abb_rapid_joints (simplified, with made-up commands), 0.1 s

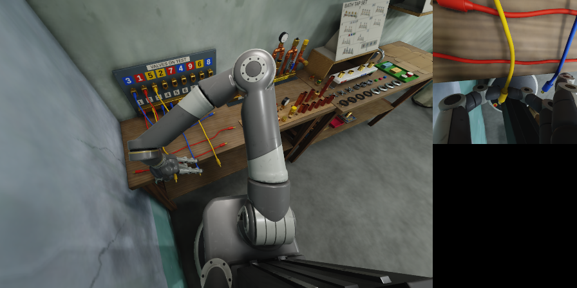R joints 5 51 76 125 -86 82 160, 318 306 -3, 7 -17 -98, 24 -96 18, 9, tips 0 -19 158, 30 111 168, 0 13 159, -30 117 163. Torso joints 635. Base. Camera 11 149 692, 56 -6 -83, -11 -99 0
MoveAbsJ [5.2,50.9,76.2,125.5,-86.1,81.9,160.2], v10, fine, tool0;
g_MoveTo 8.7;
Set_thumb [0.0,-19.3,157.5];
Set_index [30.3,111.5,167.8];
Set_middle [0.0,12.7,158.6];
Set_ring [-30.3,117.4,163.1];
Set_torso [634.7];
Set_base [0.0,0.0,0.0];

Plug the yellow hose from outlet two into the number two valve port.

MoveAbsJ [7.9,48.5,80.4,124.3,-83.3,85.4,152.9], v200, fine, tool0;
g_MoveTo 0.0;
Set_thumb [0.0,-7.1,151.1];
Set_index [30.3,109.5,168.8];
Set_middle [0.0,-5.6,148.2];
Set_ring [-30.3,109.4,169.1];
